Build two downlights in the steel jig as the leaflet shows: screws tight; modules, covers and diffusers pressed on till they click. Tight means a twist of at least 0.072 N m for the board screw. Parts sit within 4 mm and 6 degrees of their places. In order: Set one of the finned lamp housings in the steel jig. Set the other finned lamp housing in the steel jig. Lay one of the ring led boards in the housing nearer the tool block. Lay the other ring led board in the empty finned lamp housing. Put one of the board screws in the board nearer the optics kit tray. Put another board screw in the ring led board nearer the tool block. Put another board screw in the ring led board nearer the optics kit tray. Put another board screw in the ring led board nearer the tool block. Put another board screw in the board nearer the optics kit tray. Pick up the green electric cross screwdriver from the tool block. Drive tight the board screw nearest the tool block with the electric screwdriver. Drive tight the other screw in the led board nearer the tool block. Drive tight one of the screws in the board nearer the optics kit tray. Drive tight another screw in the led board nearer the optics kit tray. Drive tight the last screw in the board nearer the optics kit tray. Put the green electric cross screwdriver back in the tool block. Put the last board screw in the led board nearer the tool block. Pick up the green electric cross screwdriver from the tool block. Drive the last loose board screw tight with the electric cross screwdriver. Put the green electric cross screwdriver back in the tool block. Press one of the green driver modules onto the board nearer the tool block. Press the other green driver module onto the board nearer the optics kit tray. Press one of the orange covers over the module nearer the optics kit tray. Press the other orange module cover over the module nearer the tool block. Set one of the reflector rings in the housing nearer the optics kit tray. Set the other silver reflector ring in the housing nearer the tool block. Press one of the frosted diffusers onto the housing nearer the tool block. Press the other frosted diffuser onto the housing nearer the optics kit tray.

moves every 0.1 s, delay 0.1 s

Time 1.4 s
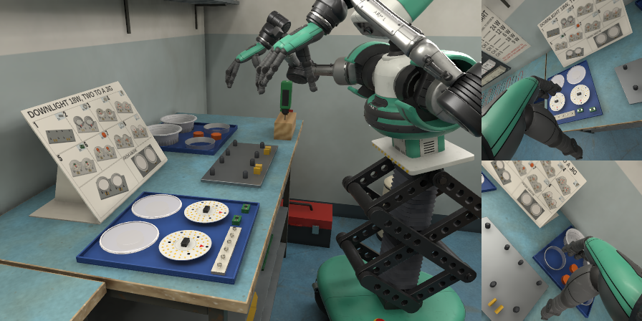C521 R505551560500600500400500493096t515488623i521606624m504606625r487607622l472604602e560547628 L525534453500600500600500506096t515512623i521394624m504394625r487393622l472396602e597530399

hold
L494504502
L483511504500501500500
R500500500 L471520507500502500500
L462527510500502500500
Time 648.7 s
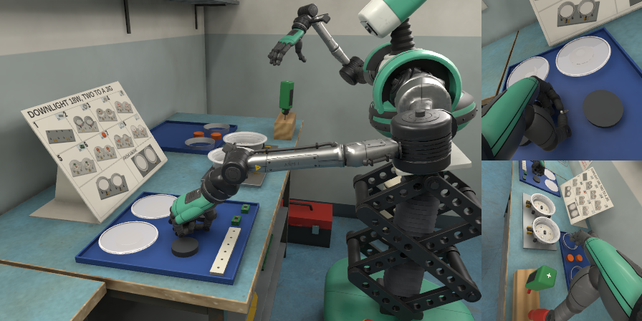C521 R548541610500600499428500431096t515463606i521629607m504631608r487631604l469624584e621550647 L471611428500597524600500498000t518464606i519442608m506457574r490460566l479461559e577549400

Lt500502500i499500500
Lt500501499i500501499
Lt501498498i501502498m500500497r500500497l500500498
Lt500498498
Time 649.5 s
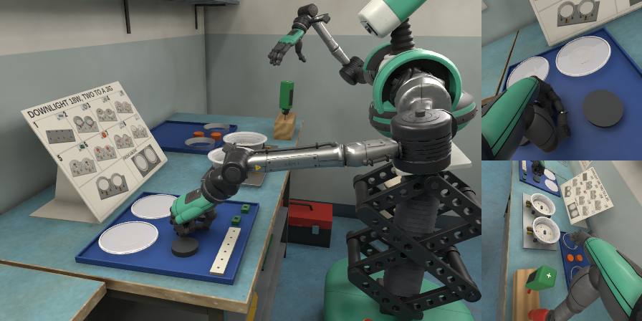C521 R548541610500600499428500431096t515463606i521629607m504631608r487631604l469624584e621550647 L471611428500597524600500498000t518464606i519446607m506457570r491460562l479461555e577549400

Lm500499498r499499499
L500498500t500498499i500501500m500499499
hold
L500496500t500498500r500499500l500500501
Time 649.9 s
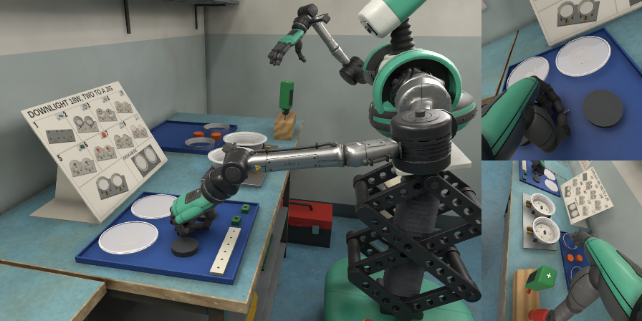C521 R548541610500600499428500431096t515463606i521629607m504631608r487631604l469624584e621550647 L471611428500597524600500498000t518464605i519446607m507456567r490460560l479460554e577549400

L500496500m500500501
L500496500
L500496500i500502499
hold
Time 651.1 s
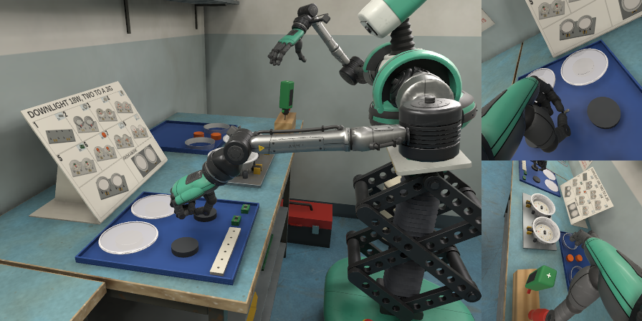C521 R548541610500600499428500431096t515463606i521629607m504631608r487631604l469624584e621550647 L472600427498598519600504492000t517464606i519445608m507456568r490459560l479460555e579543399

L509499498489513508500
L509500497489514509500
L510500497489514509500e511483498
L510500497489514509500
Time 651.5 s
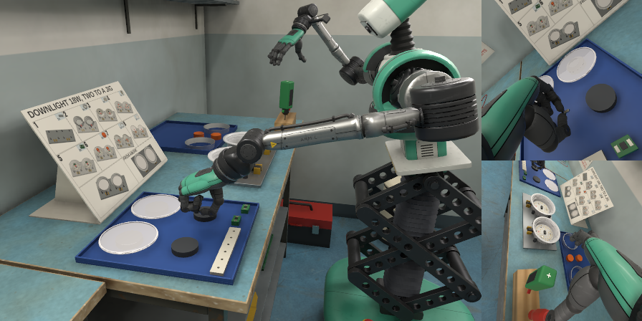C521 R548541610500600499428500431096t515463606i521629607m504631608r487631604l469624584e621550647 L476600425488599504595513471000t517464606i519445608m507456568r490459560l479460555e583534398

L510499497489514508500
L510501497489514508500
L510500497489513508500
L510500497489513508500
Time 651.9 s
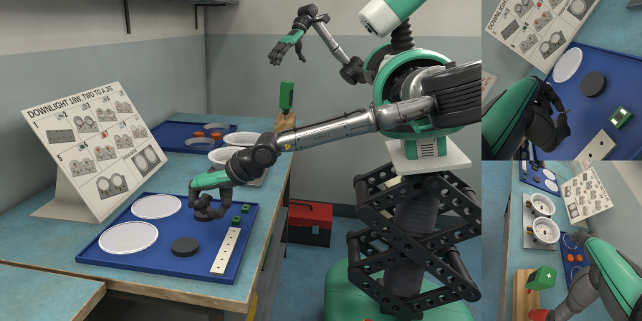C521 R548541610500600499428500431096t515463606i521629607m504631608r487631604l469624584e621550647 L479600424475596491585518451000t517464606i519445608m507456568r490459560l479460555e587528398

L510500497489514508500
L510501497489514509500
L509501496489514509500
L510501496489514508500
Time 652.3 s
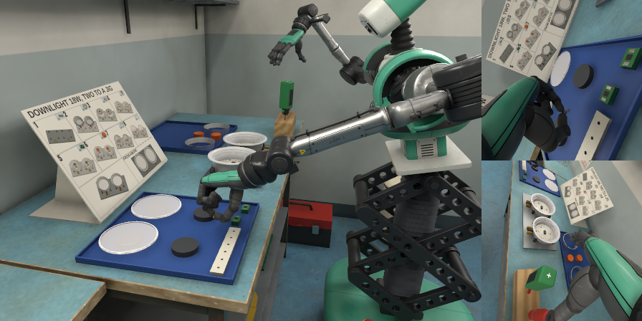C521 R548541610500600499428500431096t515463606i521629607m504631608r487631604l469624584e621550647 L483599422463591483573518434000t517464606i519445608m507456568r490459560l479460555e592525397

L510500496489514508500
L510501496489514509500
L509501496488514509500
L509501496488513508500
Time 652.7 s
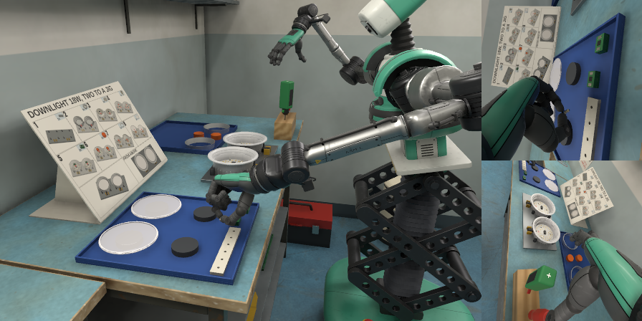C521 R548541610500600499428500431096t515463606i521629607m504631608r487631604l469624584e621550647 L486600420448582478557514419000t517464606i519445608m507456568r490459560l479460555e599528396

L509501496490512507500
L508501497491512507500
L507501498492511506500
L506502497493509505500
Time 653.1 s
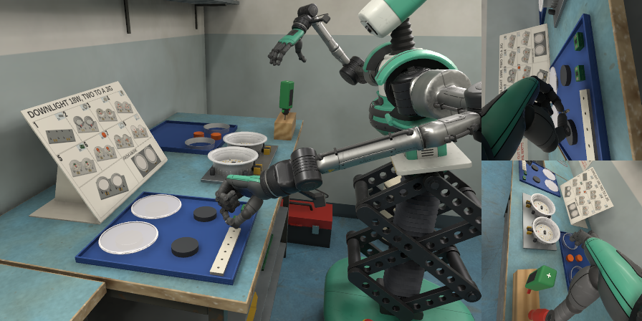C521 R548541610500600499428500431096t515463606i521629607m504631608r487631604l469624584e621550647 L489600419433571477538505408000t517464606i519445608m507456568r490459560l479460555e605533395

L505504497495506504500
L503507498496504503500
L502510499
L500510500499501500500
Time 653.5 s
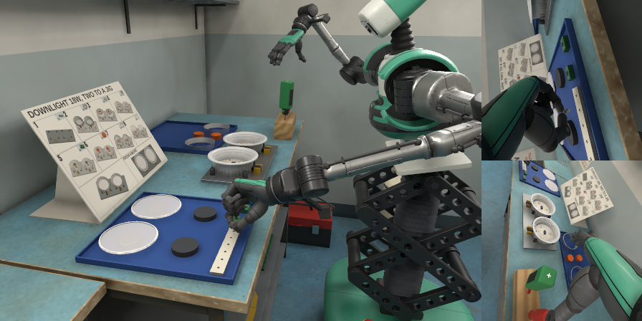C521 R548541610500600499428500431096t515463606i521629607m504631608r487631604l469624584e621550647 L491601418428566477531501405000t517464606i519445608m507456568r490459560l479460555e608537395

L500506500
hold
hold
hold
L500502498
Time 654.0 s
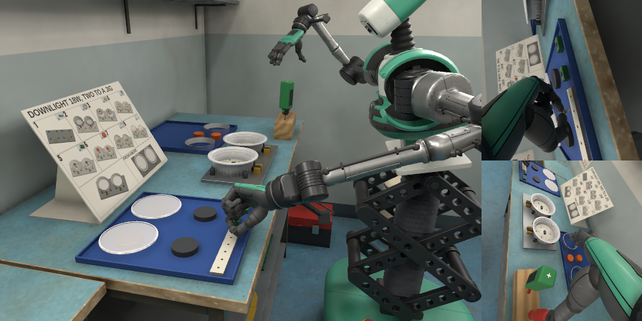C521 R548541610500600499428500431096t515463606i521629607m504631608r487631604l469624584e621550647 L491604418428566477530500405000t517464606i519445608m507456568r490459560l479460555e607538395

L500503497
L500503498
L500503500
hold
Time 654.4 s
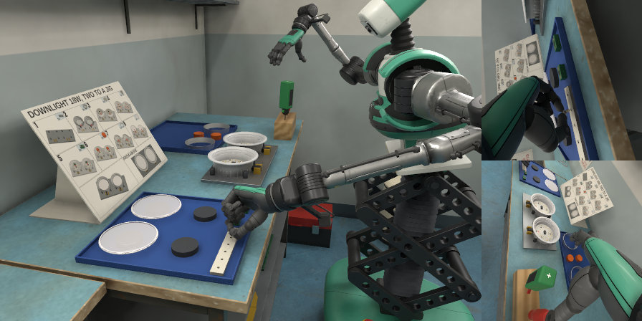C521 R548541610500600499428500431096t515463606i521629607m504631608r487631604l469624584e621550647 L491605417428566477530500405000t517464606i519445608m507456568r490459560l479460555e607539395

hold
Lt501497499i500502500
hold
hold
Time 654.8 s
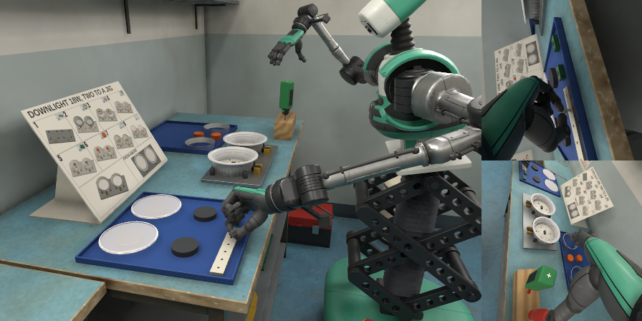C521 R548541610500600499428500431096t515463606i521629607m504631608r487631604l469624584e621550647 L491606417428566477530500405000t518464606i519445608m507456568r490459560l479460555e607539395

hold
L500501500
Li501503499
Lt499499500
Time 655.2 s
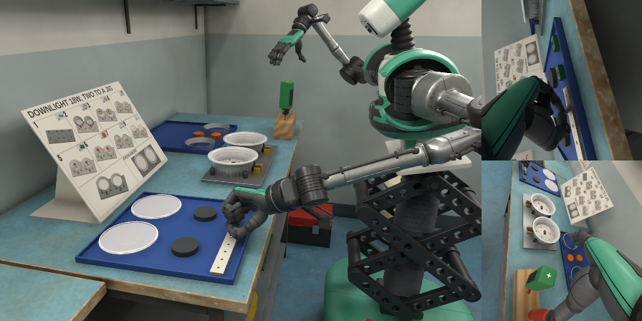C521 R548541610500600499428500431096t515463606i521629607m504631608r487631604l469624584e621550647 L491606417428566477530500405000t518461605i519447608m507456568r490459560l479460555e607539395

Li500503499
L501500500t499498499m500500499r500500499l500500499
Lt500497499i500503498m500500498l500499499
L500499500
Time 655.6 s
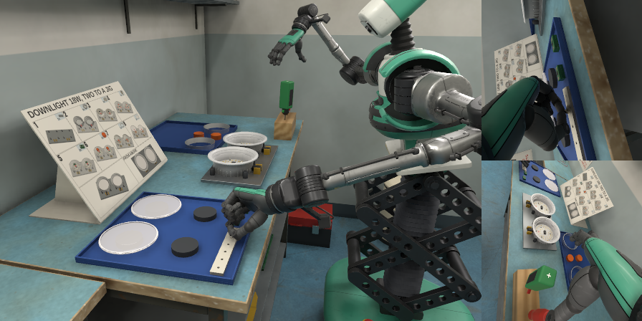C521 R548541610500600499428500431096t515463606i521629607m504631608r487631604l469624584e621550647 L491606417428566477530500405000t517461605i519449608m507456568r490459560l478460555e607539395

L500495500500500499500t500499500i500500499m499500500
L500489500501500498500t500503500i499495500m500500502r500500502l500500502
L500488499502499495500t500507502i499491501m500502505l501503504
L499493498504498490500t500507502i499491501m500502505r500503504l501502504
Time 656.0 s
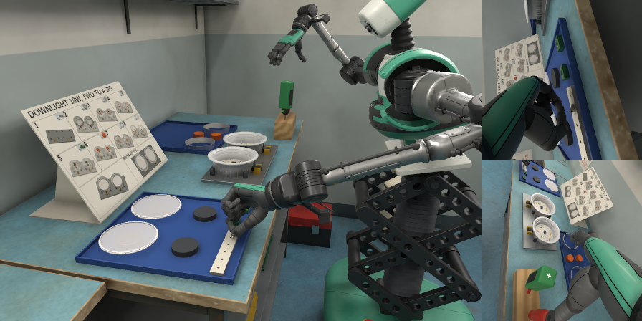C521 R548541610500600499428500431096t515463606i521629607m504631608r487631604l469624584e621550647 L491603417430567478530500405000t517462605i519446607m506456568r490459560l478459555e607538395

L499497498505497486500t500505501m500501504r500502504
L498498497506497484500r500501503l500500502
L498498497507497483500m500499502
L499497496507497482500r500499501
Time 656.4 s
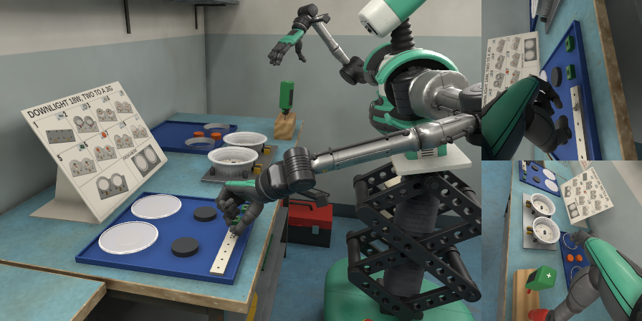C521 R548541610500600499428500431096t515463606i521629607m504631608r487631604l469624584e621550647 L491602416443580481533501406004t517468607i518439608m507458572r490461564l479461558e602534395

L499498496507497482500r500499501
L498498497506497483500
L498499497506497483500
L498499496507497483500
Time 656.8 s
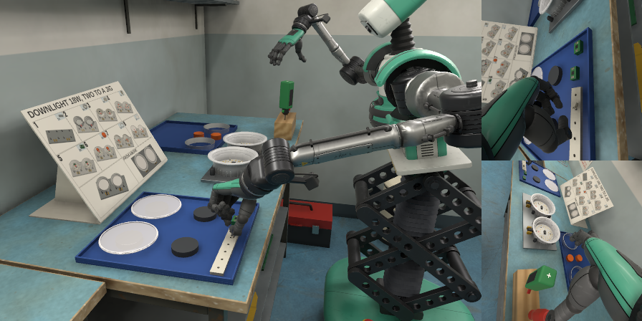C521 R548541610500600500428500431096t515463606i521629607m504631608r487631604l469624584e621550647 L491602415469594489538501407005t517468607i518439608m506457574r490460566l479461559e595535395

L498499496507498483500
L498499497506498484500
L498499498505498487500
L499499498504498490500
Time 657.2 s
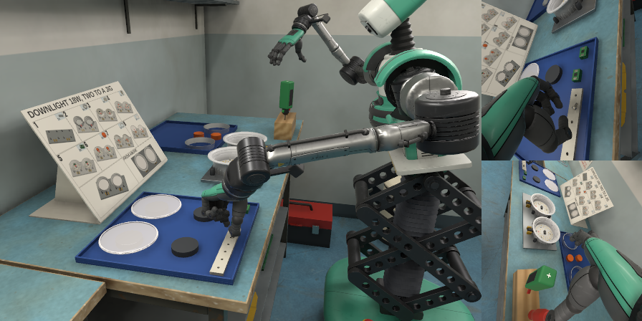C521 R548541610500600500428500431096t515463606i521629607m504631608r487631604l469624584e621550647 L492602414492600497541501409005t517468607i518439608m506457574r490460566l479461559e585539397

L500499499502499493500
hold
L500500500
hold
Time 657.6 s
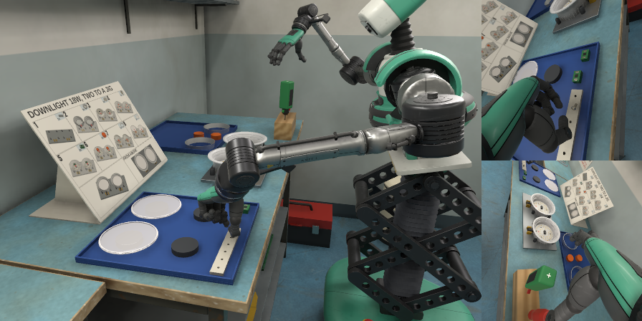C521 R548541610500600499428500431096t515463606i521629607m504631608r487631604l469624584e621550647 L492602414500600500542500409005t517468607i518439608m506457574r490460566l479461559e580541399

hold
L500501501500502500500
L500502502500506500500
L501503503500510500500
L501504504500513500500
L501505505500514500500
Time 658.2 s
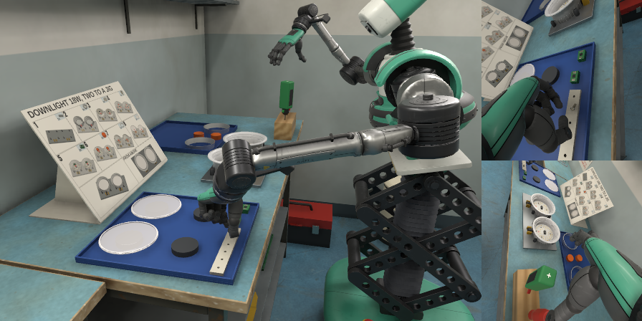C521 R548541610500600499428500431096t515463606i521629607m504631608r487631604l469624584e621550647 L492603414500600500535500406005t517468607i518439608m506457574r490460566l479461559e578542400

L501505505500513500500
L501504504500511500500
L501503503500510500500
L501504503500508500500
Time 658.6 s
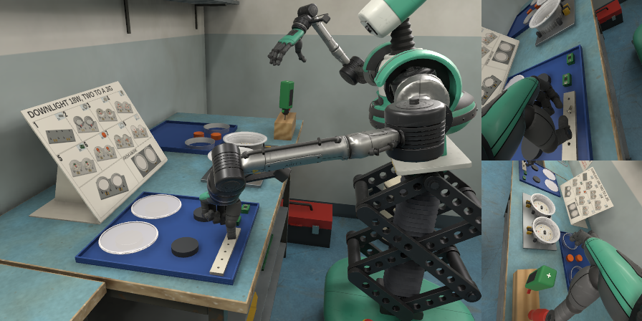C521 R548541610500600499428500431096t515463606i521629607m504631608r487631604l469624584e621550647 L492605416500600500517500401005t517468607i518439608m506457574r490460566l479461559e574544402

L500506502500506500500
L500508501500504500500
L500508501
L500506500
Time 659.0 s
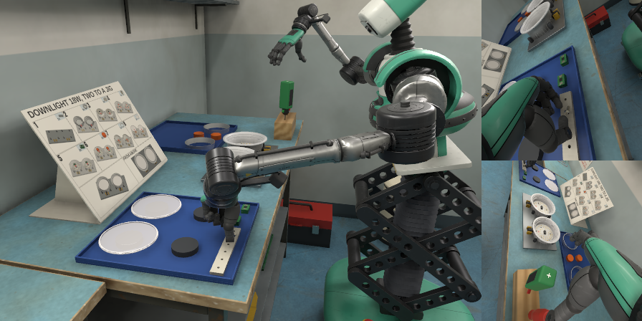C521 R548541610500600499428500431096t515463606i521629607m504631608r487631604l469624584e621550647 L492608417500600500508500400005t517468607i518439608m506457574r490460566l479461559e571545403

L500502500
hold
hold
hold
hold
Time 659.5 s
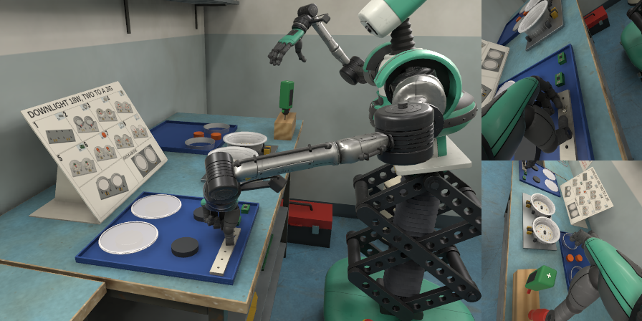C521 R548541610500600499428500431096t515463606i521629607m504631608r487631604l469624584e621550647 L492609417500600500507500400005t517468607i518439608m506457574r490460566l479461559e571546403

L502500500
hold
L503499499
L503499499
hold
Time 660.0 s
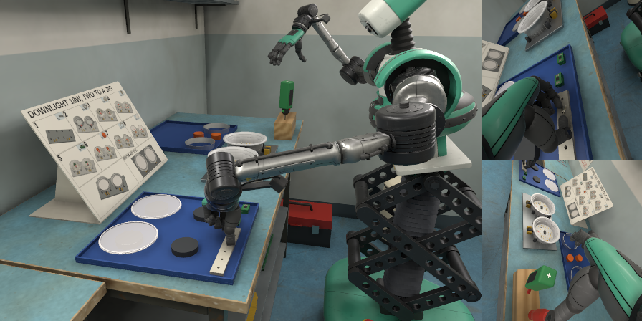C521 R548541610500600499428500431096t515463606i521629607m504631608r487631604l469624584e621550647 L493609417500600500507500400005t517468607i518439608m506457574r490460566l479461559e571546403

L502500499
L502500499
L502500500
L502500500
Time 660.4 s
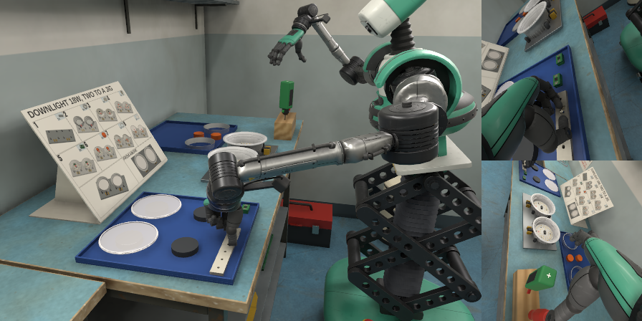C521 R548541610500600499428500431096t515463606i521629607m504631608r487631604l469624584e621550647 L494609417500600500507500400005t517468607i518439608m506457574r490460566l479461559e572545402

L503500499
hold
hold
hold
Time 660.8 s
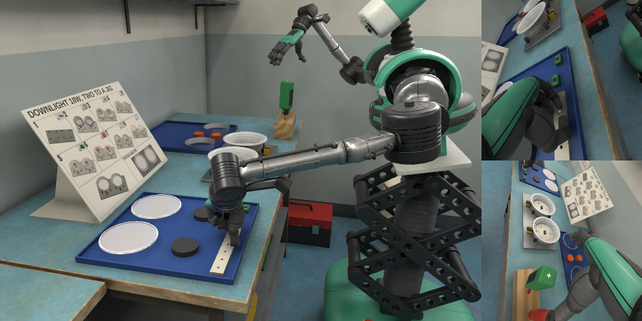C521 R548541610500600499428500431096t515463606i521629607m504631608r487631604l469624584e621550647 L495609417500600500507500400005t517468607i518439608m506457574r490460566l479461559e573545402

L499495501500499499500
L498491501501497497500
L497493501501494494500
L498497501502491491500
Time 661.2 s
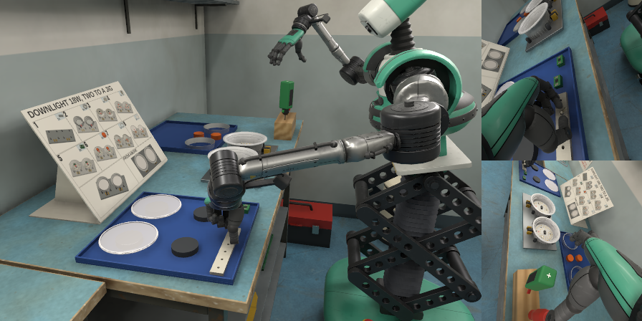C521 R548541610500600499428500431096t515463606i521629607m504631608r487631604l469624584e621550647 L494607417502600501509501400005t517468607i518439608m506457574r490460566l479461559e572545402

L498499501503489489500
L498499501503488488500
L498500501503488489500
L499500501503489490500
